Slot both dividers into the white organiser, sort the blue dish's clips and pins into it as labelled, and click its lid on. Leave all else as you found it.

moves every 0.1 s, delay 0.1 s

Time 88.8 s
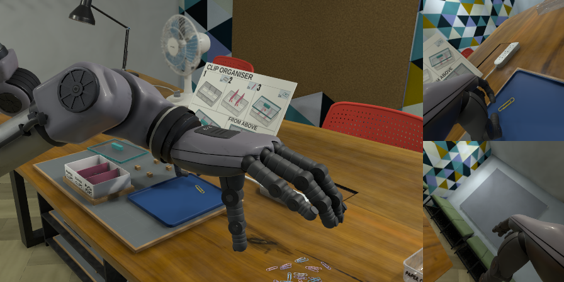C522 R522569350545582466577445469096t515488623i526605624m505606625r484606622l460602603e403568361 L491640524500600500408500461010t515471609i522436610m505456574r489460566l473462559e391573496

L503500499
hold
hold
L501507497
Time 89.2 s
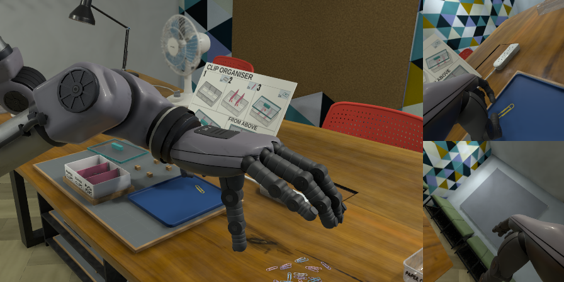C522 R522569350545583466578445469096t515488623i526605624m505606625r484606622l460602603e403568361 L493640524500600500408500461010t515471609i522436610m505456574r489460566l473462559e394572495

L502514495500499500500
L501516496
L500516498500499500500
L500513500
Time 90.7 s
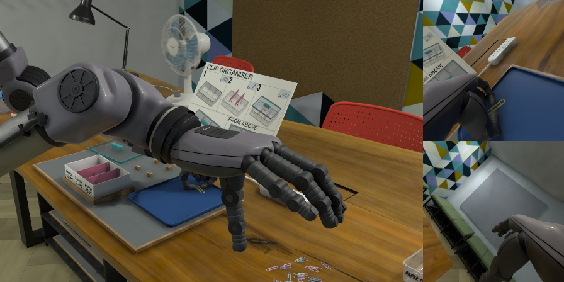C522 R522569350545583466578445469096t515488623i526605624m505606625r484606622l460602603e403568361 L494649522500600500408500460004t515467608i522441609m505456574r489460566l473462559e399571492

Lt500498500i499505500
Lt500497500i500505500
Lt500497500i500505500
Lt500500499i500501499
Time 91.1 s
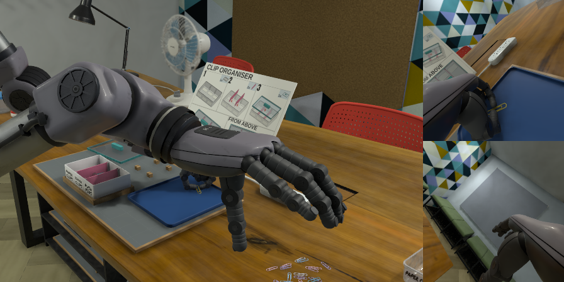C522 R522569350545583466578445469096t515488623i526605624m505606625r484606622l460602603e403568361 L494649522500600500408500460000t516465608i522446610m505456574r489460566l473462559e399571492

Lt501497498i500503497m500500498r500499499l500500499
Lt501494497i500505496m500500497r500500497l500500497
Lm500500497
Lt501493498i500506497m500500497r500500497
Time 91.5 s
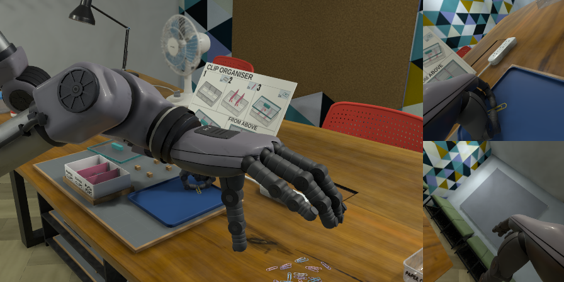C522 R522569350545583466578445469096t515488623i526605624m505606625r484606622l460602603e403568361 L494649522500600500408500460000t516465608i521446609m505456572r489460564l473462557e399571492

L500497500m500500497r500500497l500500498
L500493500t501493497m500500497l500500498
L500491500i500507496m500500497r500500497l500500498
L500491500m500500497l500499498
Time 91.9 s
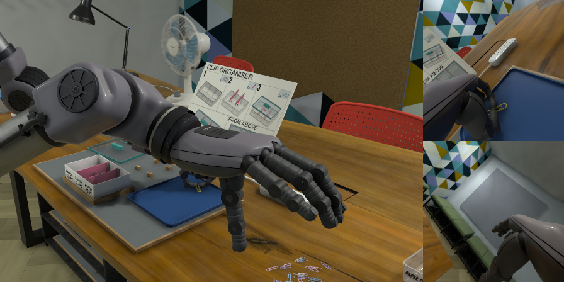C522 R522569350545583466578445469096t515488623i526605624m505606625r484606622l460602603e403568361 L494647522500600500408500460000t515465608i521446610m505456568r489460560l473462555e398571492

L499490500m500500497r500499497l500499498
L500489500
L500493500m500500497r500499498l500499498
hold
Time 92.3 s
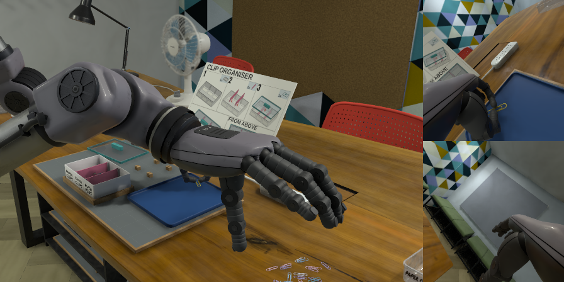C522 R522569350545583466578445469096t515488623i526605624m505606625r484606622l460602603e403568361 L494643522500600500408500460000t515465608i521446610m505456565r488459557l473461553e396572493

hold
L495493502m500499499r500498499l500499499
L487485504501499500500
L474484506
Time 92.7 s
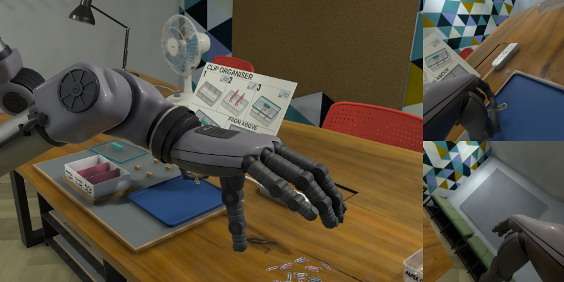C522 R522569349545582466578445469096t515488623i526605624m505606625r484606622l460602603e403568361 L492640523500600500408500460000t515465608i521446610m505456563r488458556l472460551e394572494

L462487508501499500500
L453489510502498499500
L448490512503497499500
L446491512503497499500
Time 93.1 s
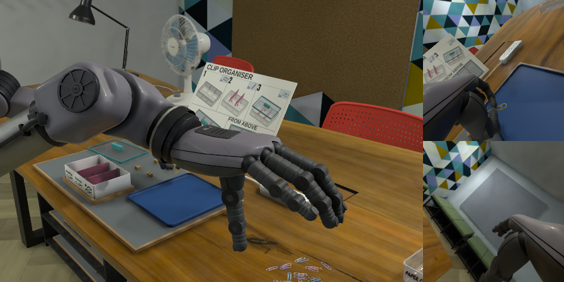C522 R522569350545583466578445469096t515488623i526605624m505606625r484606622l460602603e403568361 L478635526501600503409502458000t515465608i521446610m505455563r488457556l472460551e375575500

L447492512503497499500
L447494512503497499500
L447495512503497499500
L446496512503497499500
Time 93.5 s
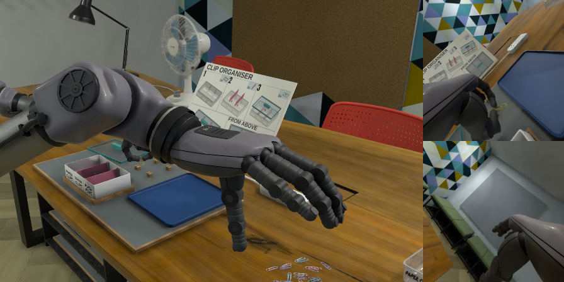C522 R522569350545583466578445469096t515488623i526605624m505606625r484606622l460602603e403568361 L451631532503600508412507454000t515465608i521446610m505455563r488457556l472460551e350570510

L446497512503497499500
L446498512503497499500
L447501512502497499500
L452506511502498499500
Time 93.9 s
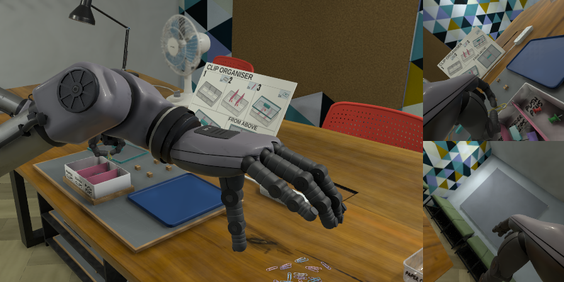C522 R522569350545583466578445469096t515488623i526605624m505606625r484606622l460602603e403568361 L427630537504599513414510450000t515465608i521446610m505455563r488457556l472460551e330557521

L460511509
L478519505
L493526502500499500500
L500524500
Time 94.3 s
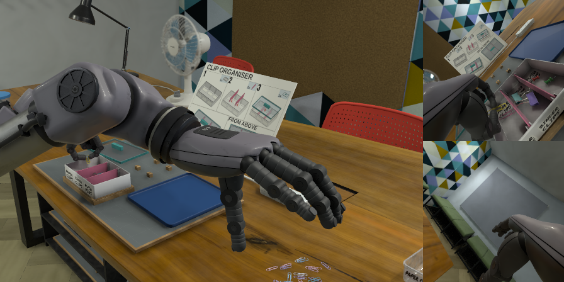C522 R522569350545583466578445469096t515488623i526605624m505606625r484606622l460602603e403568361 L414636541505599515415512449000t515465608i521446610m505455563r488457556l472460551e321548524

L500517499
L500508501
hold
hold
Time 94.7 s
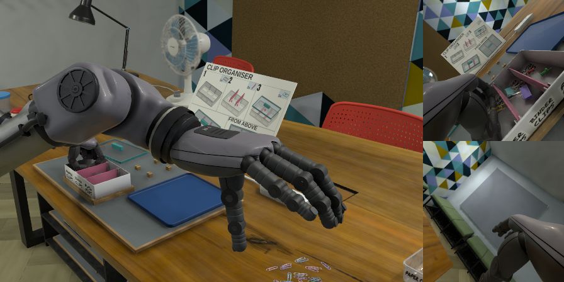C522 R522569350545582466578445469096t515488623i526605624m505606625r484606622l460602603e403568361 L414642541505599515415512448000t515465608i521446610m505455563r488457556l472460551e322553519

hold
L499501500t501495497i500505497
L500501500t500498499i500502499
Lt500501500i500499500
L500499500
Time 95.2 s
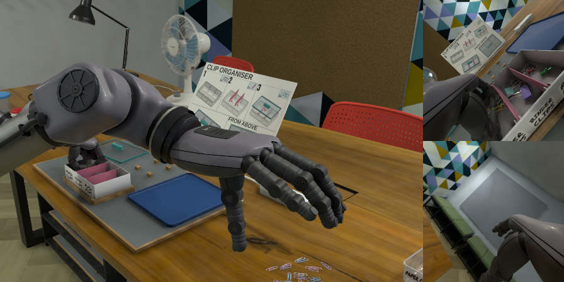C522 R522569350545583466578445469096t515488623i526605624m505606625r484606622l460602603e403568361 L414642541505599515415512448000t515465608i521446610m505455563r488457556l472460551e322554519

Lt500502500i500498500
L500497500t500503500i500495500m500501504r500501503l500501503
L500491500t500506500i501492500m500502507r500501505l500501504
L500483501i501492500m500501509r500501505l500501504
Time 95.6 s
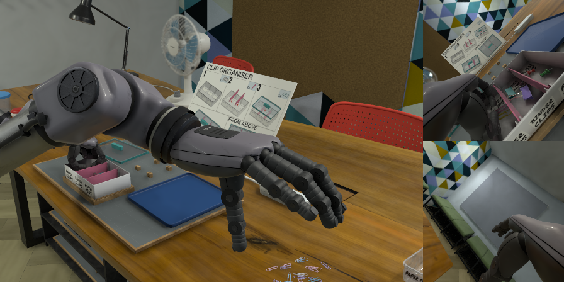C522 R522569350545583466578445469096t515488623i526605624m505606625r484606622l460602603e403568361 L414641541505599515415512448004t515468608i522442609m505456565r488458557l472460552e322553519

L501475506498500501500t500503500r500501505l500501504
L502471512496500501500m500499504r500501505l500501504
L504474520493500502500m500500503r500501504l500501504
L505481525491500503500m500500502r500501503
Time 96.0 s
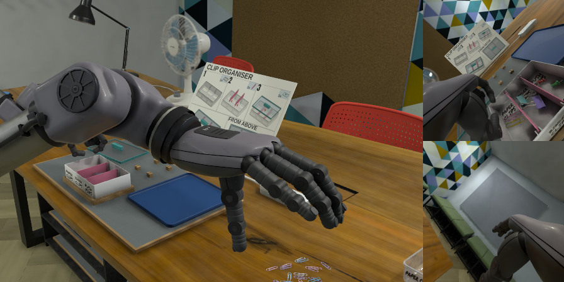C522 R522569350545583466578445469096t515488623i526605624m505606625r484606622l460602603e403568361 L414630544504599510415509448011t515471608i522436610m505457573r489459564l473462558e322543530

L505485524492500503500l500501501
L504488519495500502500
L503493510497500501500
L501498502
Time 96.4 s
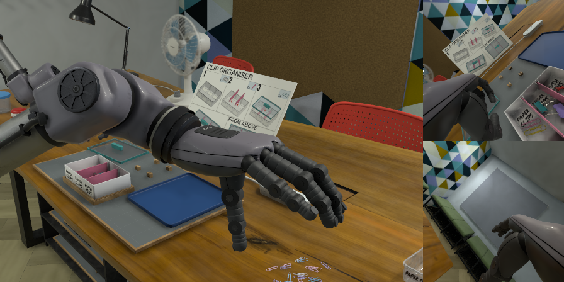C522 R522569350545583466578445469096t515488623i526605624m505606625r484606622l460602603e403568361 L416624553500600500415500447011t515471608i522436610m505457574r489460566l473462559e336521551

hold
hold
hold
Lt500503504i500496506m500500504
Lt500513513i501483515m500498521
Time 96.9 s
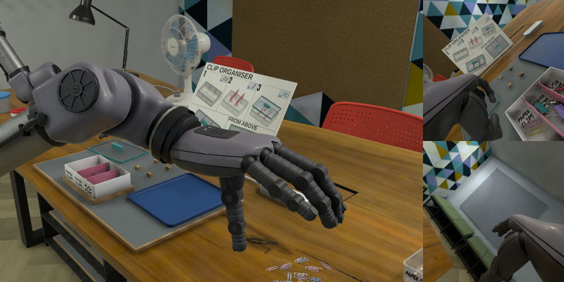C522 R522569350545583466578445469096t515488623i526605624m505606625r484606622l460602603e403568361 L416624553500600500415500447011t515471608i522436610m505457574r489460566l473463559e339519553

Lt500527516i503468515m500478542
Lt500533511i503468508m500445545
Lt500527503i502477500m500446529
Lm500459508
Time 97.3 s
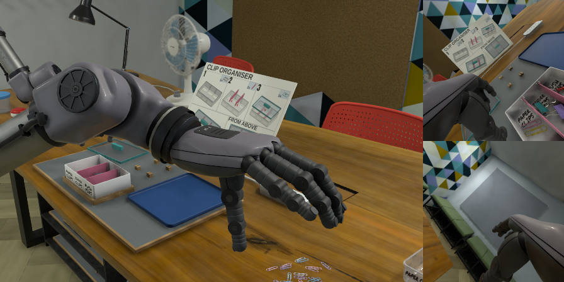C522 R522569350545583466578445469096t515488623i526605624m505606625r484606622l460602603e403568361 L416624553500600500415500447062t515497625i525405626m505436617r489460566l473463559e338519553

Lt500507498m500482500
Lt500503499
Lm500497500
L500501501t500494501i500502500m500502499
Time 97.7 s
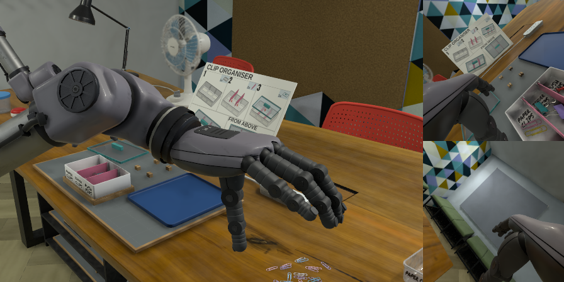C522 R522569350545583466578445469096t515488623i526605624m505606625r484606622l460602603e403568361 L416624553500600500415500447096t515512623i526395624m505394626r489460566l473463559e338519553

L501502508500499500500t500491501i500505501m500505499
L503504516500497500500t500488501i499507501m500508500
L505506525500495500500t500489500i499509500m500510500
L506508531500493500500t500489500i499510500m500511500
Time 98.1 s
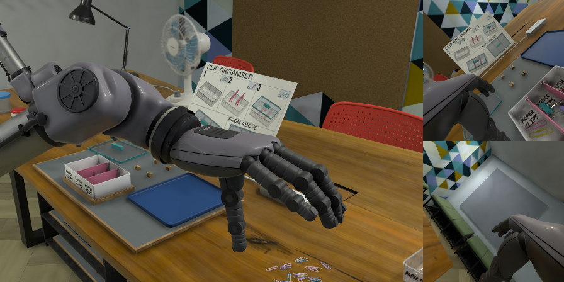C522 R522569349545583466578445469096t515488623i526605624m505606625r484606622l460602603e403568361 L416625555500600500416500446092t515505624i526398625m505398625r489460566l473463559e339520552

L507510537500491500500t500489500i499510500m500511500
L508511542501489500500t500489500i499510500m500511500
L508510541501489500500t500489500i499511500m500511500
L507509538501489500500t500489500i499511500m500511500
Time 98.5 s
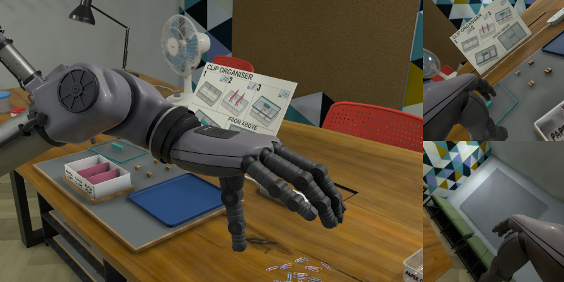C522 R522569350545582466578445469096t515488623i526605624m505606625r484606622l460602603e403568361 L420629572500600499424499435062t515490624i524413625m505413625r489460566l473463559e339528549

L506508532501491500500t500490500i499511500m500511500
L506508527501494500500t500493500i499511500m500511500
L505506522501496500500t500499500i500502500m500501500
L503504517501497500500t500502500i500501500m500500501
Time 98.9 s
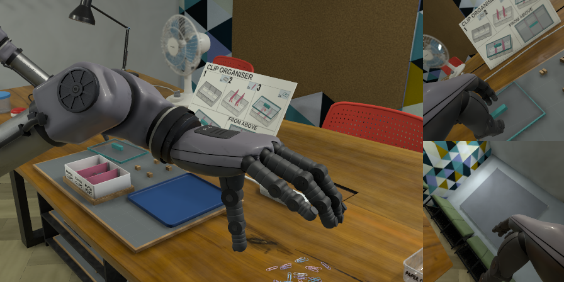C522 R522569350545582466578445469096t515488623i526605624m505606625r484606622l460602603e403568361 L423633587500600499433499426036t515478624i523426625m505427625r489460566l473463559e343537546

L501502510t500499500i500502500m500502500
L501501503500499500500i500503500m500502500
Lt500493499i500505499m500504499r500500498l500500499
L500500500t500498500i500501500m500502500r500500501l500500501
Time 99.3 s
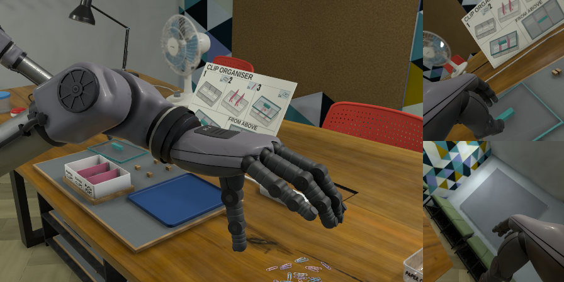C522 R522569350545583466578445469096t515488623i526605624m505606625r484606622l460602603e403568361 L424634592500600499435500424034t515477624i523429625m505429625r489460566l473463559e346540545

L500501501t500498500i500502500m500502500r500501500l500499500
L500506501t500501500i500499500m500500501r500500501l500500501
L500512500t500501500
L500516499
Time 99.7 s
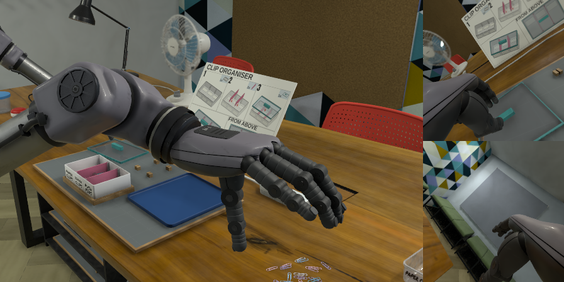C522 R522569350545583466578445469096t515488623i526605624m505606625r484606622l460602603e403568361 L424635592500600500435500424029t515474624i522431625m505431625r489460566l473462559e346541544

L500516500m500500499
L500513500
L500510500
L500505500
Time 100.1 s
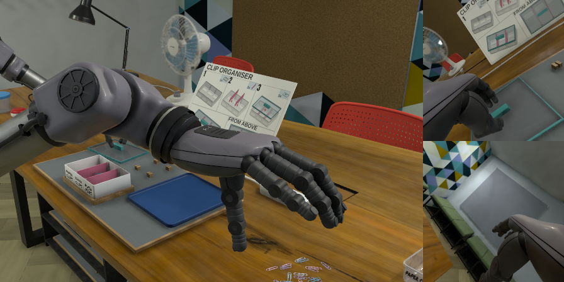C522 R522569350545582466577445469096t515488623i526605624m505606625r484606622l460602603e403568361 L424642592500600499435500424030t515475624i523430625m505430625r489460566l473463560e349549539

hold
hold
Lt500499500m500501500
Lt500496500i500504500m500504500
hold
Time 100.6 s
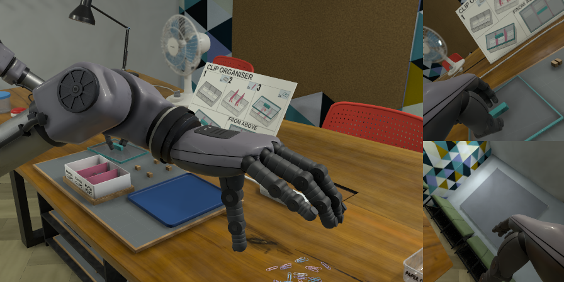C522 R522569350545583466578445469096t515488623i526605624m505606625r484606622l460602603e403568361 L424643592500600499435500424030t515475624i523430625m505430625r489460566l473463560e349550538

Lt500496500m500504500
Lt500497500i500504500m500504500
Lt500497500m500504500
Lt500497500i500504500m500504500
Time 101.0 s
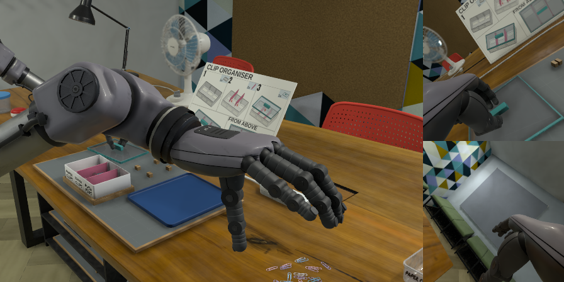C522 R522569350545583466578445469096t515488623i526605624m505606625r484606622l460602603e403568361 L424643592500600500435500424021t515470624i522435625m505435625r489460566l473463560e349550538

Lt500497500i500504500m500504500
Lt500497500i500504500m500504500
Lt500497500i500504500m500504500
Lt500501500i500504500m500504500
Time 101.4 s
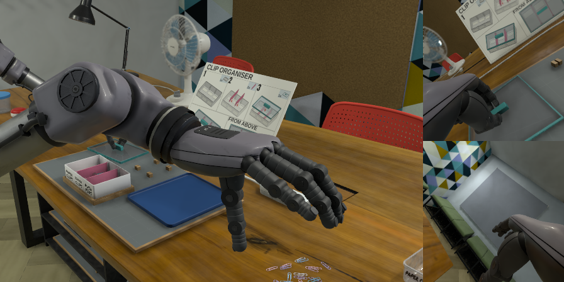C522 R522569350545583466578445469096t515488623i526605624m505606625r484606622l460602603e403568361 L424643592500600500435500424013t515467624i522440625m505440625r489460566l473463560e349550538

Li500504500m500500501
Li500505500m500499500
Lt500499500i500500499m500501500
Lt501492498i500503499m500504498r500500499l500500499
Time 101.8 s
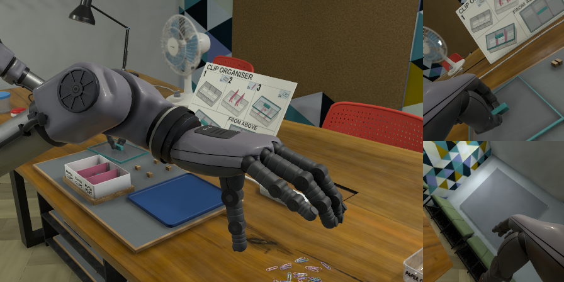C522 R522569350545583466578445469096t515488623i526605624m505606625r484606622l460602603e403568361 L424643592500600500435500424011t515469624i521443626m505442626r489460566l473463560e349550538

Lt501485496i500505498m500508497r500500497l500500497
Lt502482494i499508497m500508496
L500497500t502484495r500500497
L500494500t502484495i499509497m500508496r500500497l500500498
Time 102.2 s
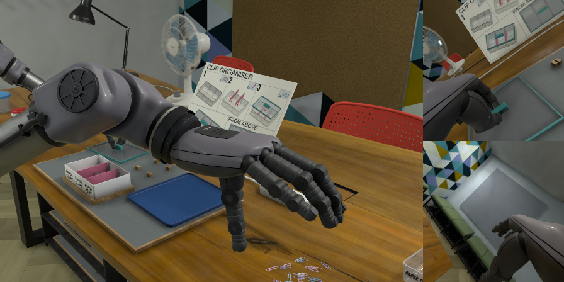C522 R522569350545583466578445469096t515488623i526605624m505606625r484606622l460602603e403568361 L424643592500600500435500424008t515466624i521444625m505443625r489460564l473463558e349550538

L500490501l500500498
L500488501r500500497l500500498
L500487500r500499497l500500498
L500489500
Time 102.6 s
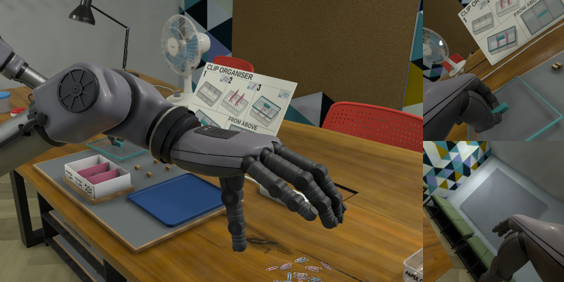C522 R522569350545583466578445469096t515488623i526605624m505606625r484606622l460602603e403568361 L424639592500600500435500424007t515466624i521444625m505444625r489460560l473463555e347546541

L500493500r500499497l500499498
hold
hold
Lr500499499l500499498
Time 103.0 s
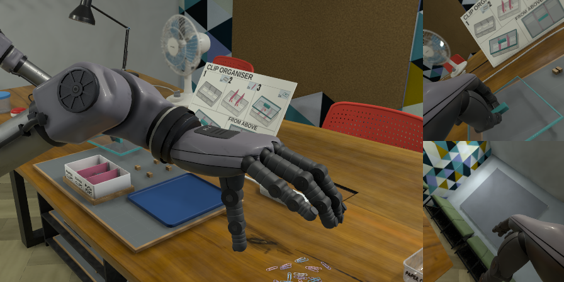C522 R522569350545583466578445469096t515488623i526605624m505606625r484606622l460602603e403568361 L424636592500600500435500424007t515466624i521444625m505444625r488459557l473462553e346542543

L500499499
L500493494
L500486485500501500500
L499484473500502500500
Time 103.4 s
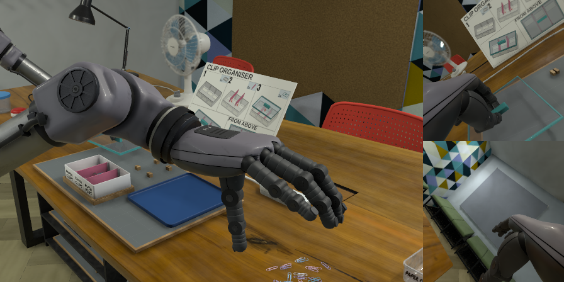C522 R522569350545583466578445469096t515488623i526605624m505606625r484606622l460602603e403568361 L424634590500600500435500424007t515466624i521444625m505444625r488458556l472461551e346541544

L499485462500503500500
L499487453499503499500
L500488449499504499500
L500489447499505500500
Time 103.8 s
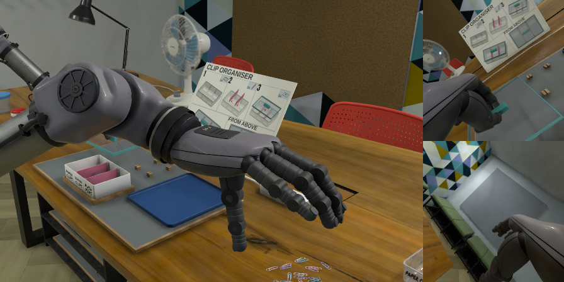C522 R522569350545583466578445469096t515488623i526605624m505606625r484606622l460602603e403568361 L423627572501600500432501427007t515466624i521444625m505444625r488458556l472461551e341531548

L499491446499505500500
L499492446499504499500
L499494447499504499500
L500497451499504500500
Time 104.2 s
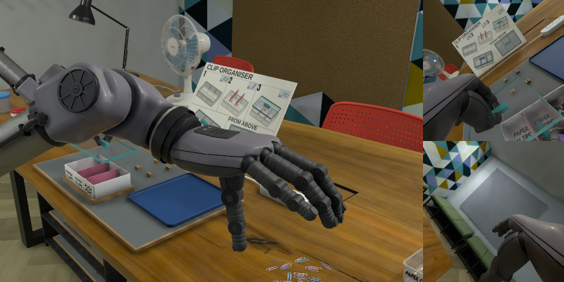C522 R522569350545583466578445469096t515488623i526605624m505606625r484606622l460602603e403568361 L423623548502600499427501432007t515466624i521444625m505444625r488458556l472461551e334534544

L500500456499503500500
L500504465
L500508473500501500500
L500511486500501500500
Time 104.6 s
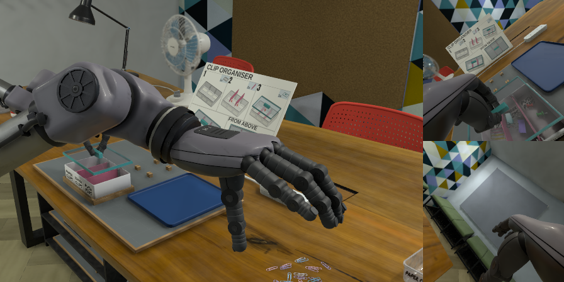C522 R522569350545582466578445469096t515488623i526605624m505606625r484606622l460602603e403568361 L423624531502600499425501434007t515466624i521444625m505444625r488458556l472461551e325550526

L500512496
L500507501
hold
hold
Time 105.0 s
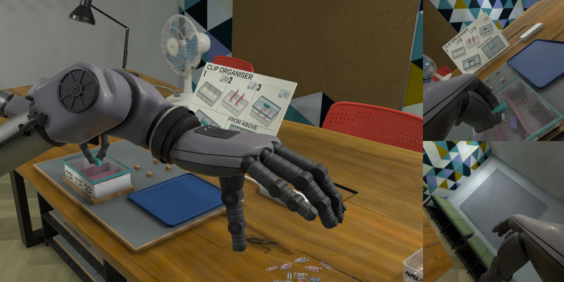C522 R522569350545583466578445469096t515488623i526605624m505606625r484606622l460602603e403568361 L423628528502600499424501435007t515466624i521444625m505444625r488458556l472461551e324556518

L500501500499501499500
L500502500
L500503500
L501504500500500499500
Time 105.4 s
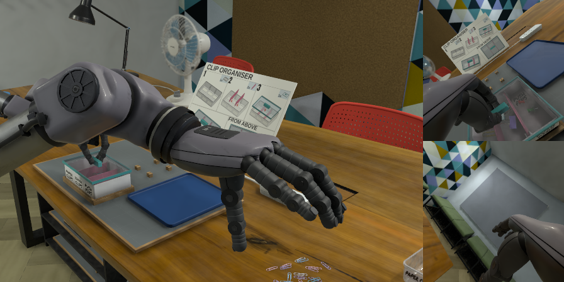C522 R522569350545583466578445469096t515488623i526605624m505606625r484606622l460602603e403568361 L423629528503600498424501435007t515466624i521444625m505444625r488458556l472461551e324555518

L500504500
L499504500
L500504500
L501504500
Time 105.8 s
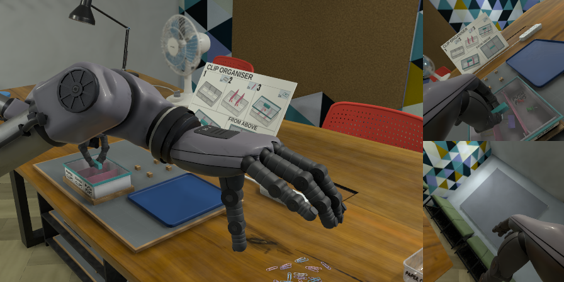C522 R522569350545583466578445469096t515488623i526605624m505606625r484606622l460602603e403568361 L423631528504600498424502435007t515466624i521444625m505444625r488458556l472461551e324556517

L500505500
L500505500
L500507500m500507498r500499500l500499500
L499509500
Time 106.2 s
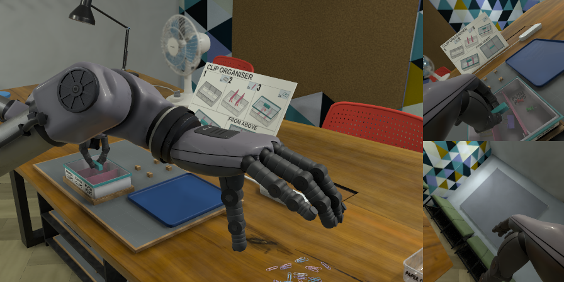C522 R522569350545583466578445469096t515488623i526605624m505606625r484606622l460602603e403568361 L423631528504600498424502435007t515466624i521444625m505444624r488458556l472461551e325557516

hold
L499509499
L499508499
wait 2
L499506499
L499503499
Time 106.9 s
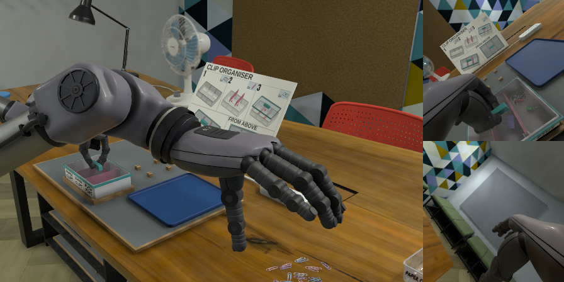C522 R522569350545583466578445469096t515488623i526605624m505606625r484606622l460602603e403568361 L423632528504600498424502436007t515467624i521445625m505445625r488457556l472460551e325557515

L499501499
L499500499i499507497m500507496
L499499499
L500498499
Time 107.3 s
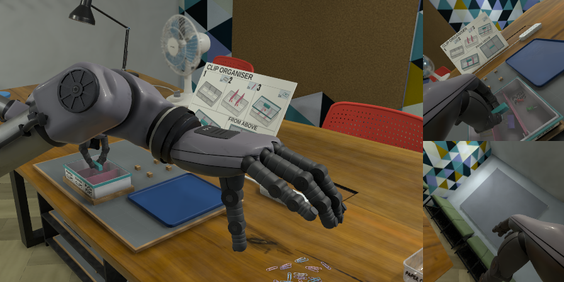C522 R522569350545583466578445469096t515488623i526605624m505606625r484606622l460602603e403568361 L423631528504600498424502435007t515466624i521444625m505445625r488457556l472460551e325557516

L500498500
hold
hold
hold
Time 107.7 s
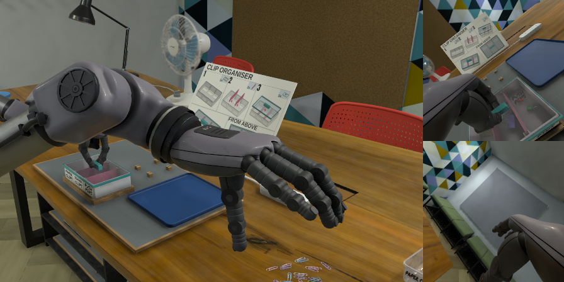C522 R522569350545582466578445469096t515488623i526605624m505606625r484606622l460602603e403568361 L423631528504600498424502435007t515466624i521444625m505444625r488457556l472460551e324557516

hold
hold
L500501500
L500502500
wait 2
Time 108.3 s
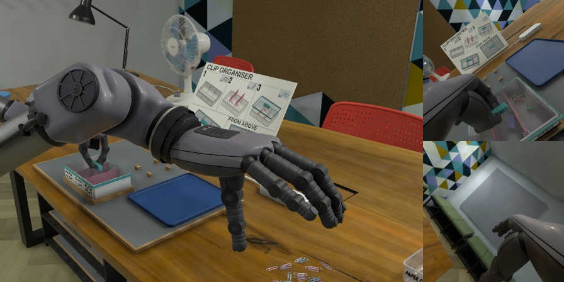C522 R522569350545583466578445469096t515488623i526605624m505606625r484606622l460602603e403568361 L423631528504600498424502435008t515467624i521444625m505444625r488457556l472460551e324557516

Lt501492498i500504499m500504499
Lt499500500i500501500m500501500
Lt500501500i500499500m500499500
L500501500
Lt500500499i500499500m500499500
Lt500501500i500498500m500498500
Lt500505500i501494500m500494500
Lt500509500i501490500m500490500r500502504l500501504
Lt500509500i501489500m500489500r500501505
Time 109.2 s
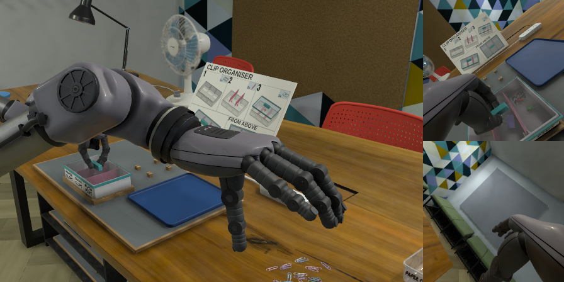C522 R522569350545583466578445469096t515488623i526605624m505606625r484606622l460602603e403568361 L423632528504600498424502435014t515470624i522441625m505441625r488457556l472460551e324557516

Lt500505500m500492500r500501505l500501504
Lt500501500r500501505l500501504
Lr500501505l500501504
L500496500r500501504
